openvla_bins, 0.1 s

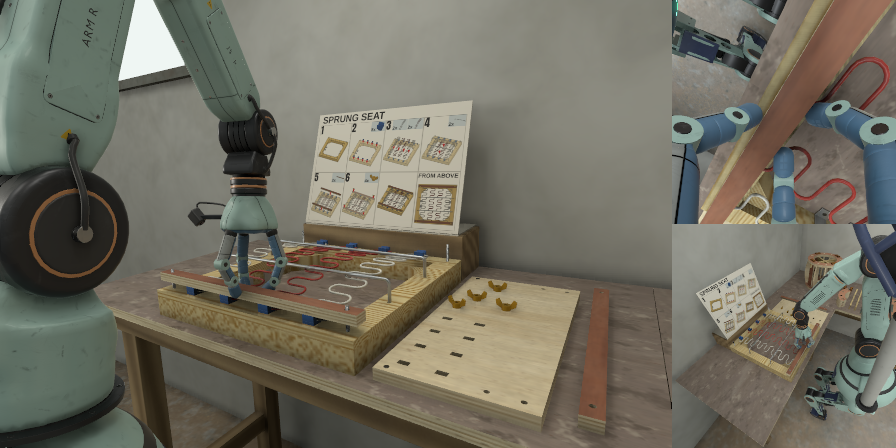R -143 103 692, 0 100 3, 58 -2 82, 39, tips 0 -28 146, 24 14 147, -24 14 147. Base. Camera 283, -4 -98 -18

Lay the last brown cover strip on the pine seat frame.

128 127 128 128 128 128 73 128 128 128 128 128 128 128 128 128 128 128 128
